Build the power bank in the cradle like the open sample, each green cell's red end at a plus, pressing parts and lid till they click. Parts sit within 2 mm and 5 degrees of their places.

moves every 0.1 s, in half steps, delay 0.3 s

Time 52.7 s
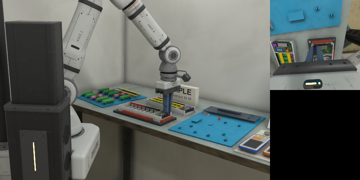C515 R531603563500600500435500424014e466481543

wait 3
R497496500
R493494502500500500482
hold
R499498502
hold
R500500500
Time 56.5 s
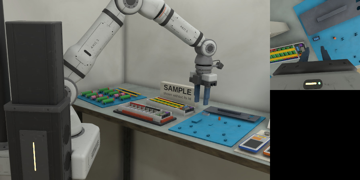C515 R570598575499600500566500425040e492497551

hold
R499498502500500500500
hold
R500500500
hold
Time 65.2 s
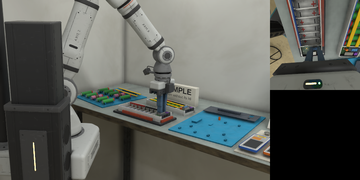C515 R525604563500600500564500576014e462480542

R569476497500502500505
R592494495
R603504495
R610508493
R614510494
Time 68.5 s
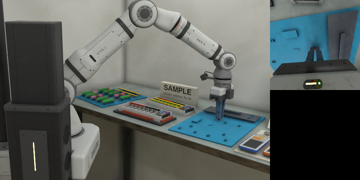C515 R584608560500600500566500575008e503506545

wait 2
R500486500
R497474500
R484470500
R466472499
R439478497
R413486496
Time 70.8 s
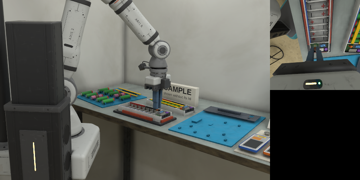C515 R520598557500600500565500576008e454477538

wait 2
R499510502
R499518502
R502520501
R500518500501500498500
R500516500
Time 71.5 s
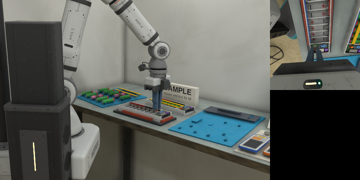C515 R520600557500600500565500576008e455477539

R500514500
hold
R500502500
hold
hold
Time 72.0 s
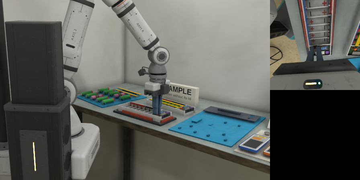C515 R520604557500600501565499576008e458478539

R500504500
R500506500
R500508500
R500512500
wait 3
R500508500
R500506500
R500504500
R500502500500500500510
R500502500500500500506
hold
hold
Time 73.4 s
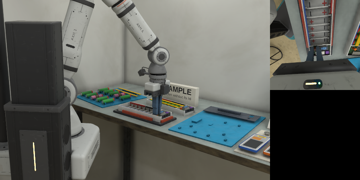C515 R520604557501600501565499576008e458478539

hold
hold
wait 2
R500486500
R497474503
R489472512
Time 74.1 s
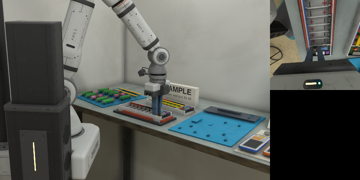C515 R520604557501600501565499576014e458478539

R478476526499502502540
R459484544499502502540
R442492561500502500540
R428498576500504500540
R419498586500504500540
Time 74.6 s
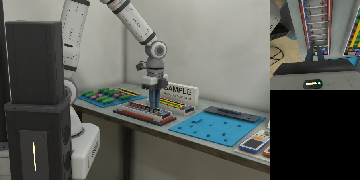C515 R515598563500600500565500576014e451476539

R415498591500504500540
R415498591502504501540
R415498591502504501536
R415498591502504501500
R415496591502504501500
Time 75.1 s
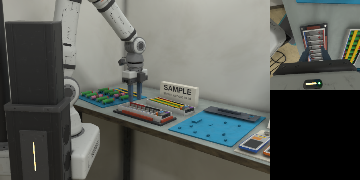C515 R493597586501600499568500573050e442475541

R415498591503504503500
R414498592503504503500
R414498592502504501500
R415498591502504501500
R415498591500504503500
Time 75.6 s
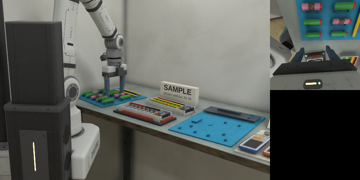C515 R470596610501600500571499571077e439476548

R417498592500504503500
R417498592502504501500
R423498582502504501500
R437498569
R457500550502502501500
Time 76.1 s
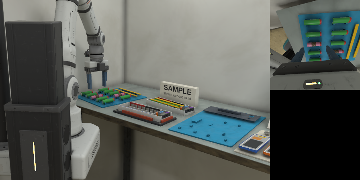C515 R447595635501600499573500568077e435479563

R474500530
R487500512
hold
R500500500
hold
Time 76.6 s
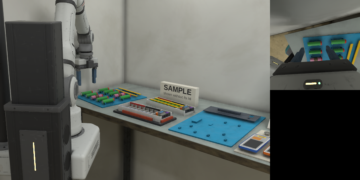C515 R436595646501600500575500567077e432482571

hold
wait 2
R500510500
R500522500
R501534498
R501540498500502500500
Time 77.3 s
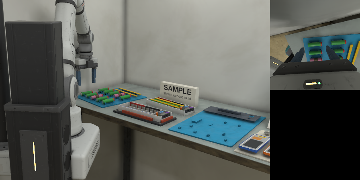C515 R436595646500600500574500567077e432482572

R500536500
R500524500
R500512500
hold
hold
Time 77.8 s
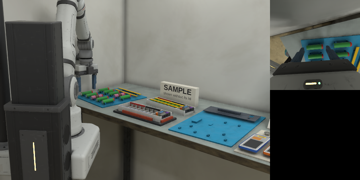C515 R436605646500600500575500566077e433485577

R500498500500500500463
hold
hold
hold
hold
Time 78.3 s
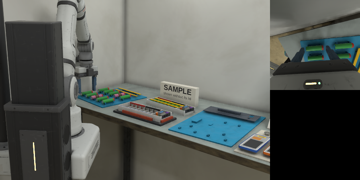C515 R436605646500600500575500566068e433485577

hold
hold
hold
R500488500
R503472497500502500500
R511456488500512500500
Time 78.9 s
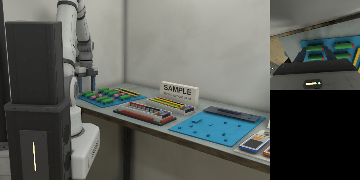C515 R436605646500600500575500566064e433485577

R524450476500524500500
R541464459500542500500
R559484442500560500500
R572496427500576500500
R581500417500586500500
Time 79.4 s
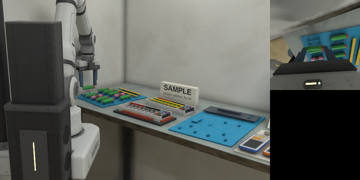C515 R441596641500600500586500551064e434481567

R585500415498590499500
R586500413498590499500
R586500413498590499500
R586500413498590499500
R586500413498590499500
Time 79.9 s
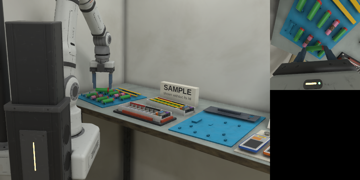C515 R463595619499600501596501474064e438477553

R586500413498590499500
R586500413498590499500
R586500413498592499500
R588500415498592499500
R588500415498590499500
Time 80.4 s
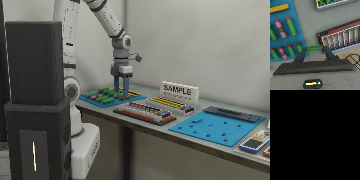C515 R487595596499600501543501410064e441475543

R588500415498588499500
R582500418498584499500
R569500430497572500500
R553502448497554500500
R535508469497534497500
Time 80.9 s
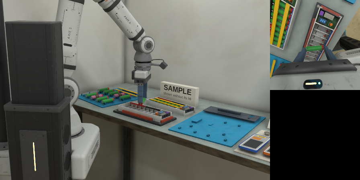C515 R510595573500600501461501408064e448476540

R519514485498518499500
R508510494
hold
hold
hold
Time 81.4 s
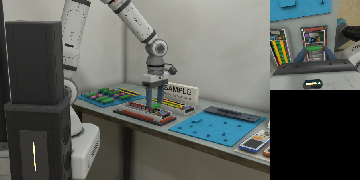C515 R518598565500600500435500424064e454477540

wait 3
R500506500
R498514499501500498500
R500518500
R500518500
R500518500
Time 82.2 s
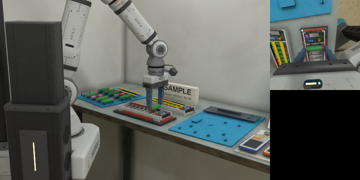C515 R518599565500600501436501424064e454477540

R498516499
hold
hold
hold
R500500500500500500510
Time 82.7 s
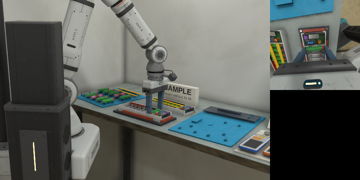C515 R518603564500600501436501424064e457478541

R502500501500500500507
hold
hold
hold
hold
hold
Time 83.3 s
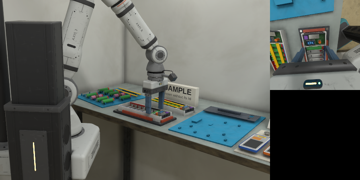C515 R519603565500600501436501424071e457478542

hold
R500488500
R499474502
R492470512
R482476530500502500506
R470486553
R458492572499504502500
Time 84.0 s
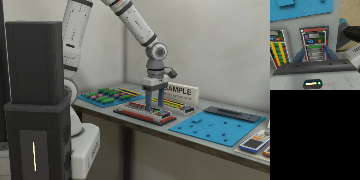C515 R518599566501600501436501424071e454477541

R448496590499504502500
R442498603500504500500
R438498608502506501500
R438498608502506501500
R438496608502506501500
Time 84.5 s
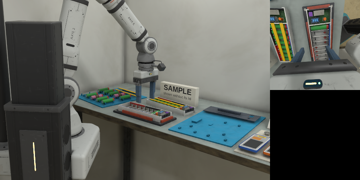C515 R506597586501600500433500426077e449477545

R438496608
R439498609502504501500
R439498609502506501500
R439498609502506501500
R439496606502506501500
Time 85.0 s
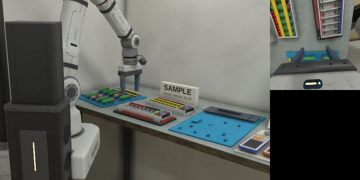C515 R489596616500600499429500429077e448479556

R445498596
R453498581502504501500
R468498557
R481500534
R491500516
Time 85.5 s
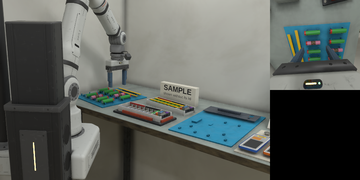C515 R473595642500600499426500433077e446483571

hold
hold
hold
hold
hold
hold
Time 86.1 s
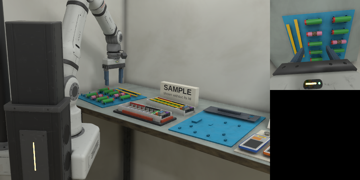C515 R471595647500600500426500433077e445485574

R501510498
R501524498500502500500
R501536498
R500542500
R498536499
R498526499
R500512500
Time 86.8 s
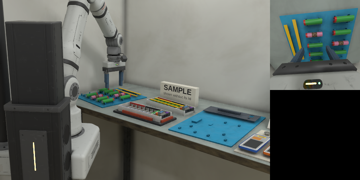C515 R471601647500600500425500434077e447487577

hold
hold
R501500498500500500463
hold
R500500500
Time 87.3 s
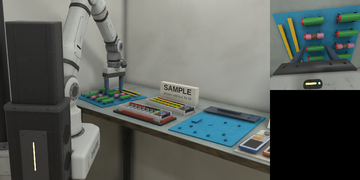C515 R471606647500600500425500434077e447488579

hold
hold
hold
hold
hold
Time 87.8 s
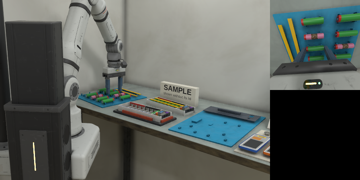C515 R471606647500600500425500434064e447488579

R500486500
R501472498501498498500
R506468487501484498500
R514474472500468500500
R525484453499446502500
R534492437499426502500
R540496426500414500500
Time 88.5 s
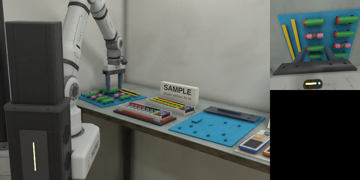C515 R472600645500600501431501427064e446485574

R542496422498408499500
R543494421498404499500
R543494421500404500500
R543496421500404500500
R543496421498404499500
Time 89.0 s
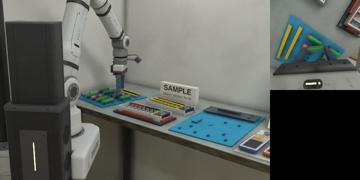C515 R482599626500600500499500400064e448480562

R544496422498404499500
R544496419498404499500
R544496419498404499500
R543494421498402499500
R543494421498402499500
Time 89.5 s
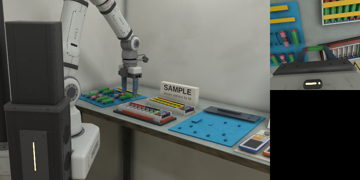C515 R494598605500600501579501438064e448477551

R543496421498404499500
R544496422498406499500
R543496423498408499500
R537496434498418499500
R530498447500434500500
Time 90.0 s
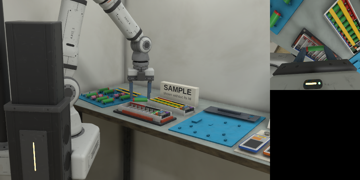C515 R506596583500600501597500525064e448476543

R521506467500458500500
R510512482498478499500
R504508493
R501502498500498500500
hold
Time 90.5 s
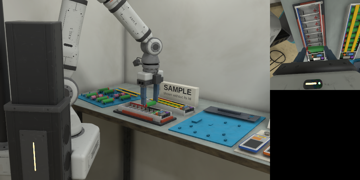C515 R514597569500600501566499575064e450476540

hold
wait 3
R500506500
R500514500
R500518500
R499518502
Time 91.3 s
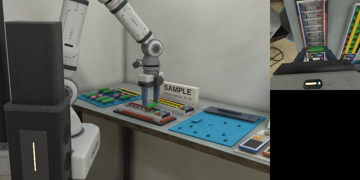C515 R514598568500600501565500576064e451477541

R500518500
R500514500
R500508500
hold
hold
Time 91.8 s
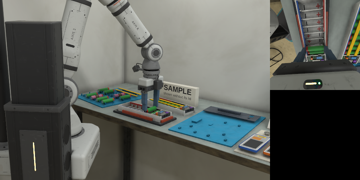C515 R514603568500600500565500576064e455478542

hold
R500500500500500500510
R500500500500500500507
hold
hold
hold
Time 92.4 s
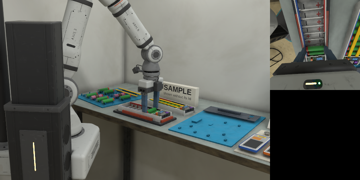C515 R514603568500600501565500576072e455478542

hold
R500486500
R499474502
R491470513
R481474531500502500506
R467486556
R454494577500502500500
